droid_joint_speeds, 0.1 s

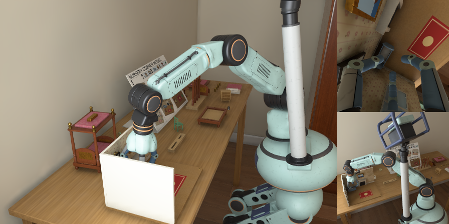R joints -58 42 63 -17 66 -116, 353 530 104, 13 0 -99, -99 0 -13, 44, tips 0 -31 147, 26 15 147, -26 15 147. Torso joints 174. Base. Camera -43 1257 666, 34 -85 -40, -93 -37 -2

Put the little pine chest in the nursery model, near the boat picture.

[0.18, -0.77, 1.12, -0.03, -0.38, 0.02, 0.43, 0.000, 0.000, 0.000, 0.000, 0.000, 0.000, 0.000, 0.000, 0.000, 0.000, 0.000, 0.000, 0.00]
